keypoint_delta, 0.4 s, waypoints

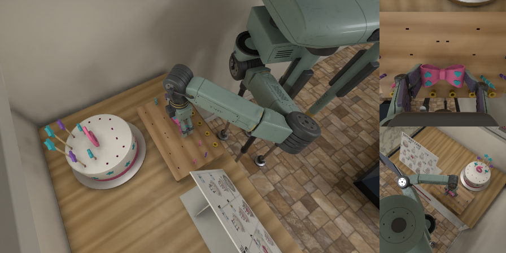R -29 660 365, 0 100 -1, -52 0 85, 87. Base. Camera 1591, 1 88 47, 100 -1 0

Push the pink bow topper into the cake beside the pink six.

R481449494494500510506500491 B500500500
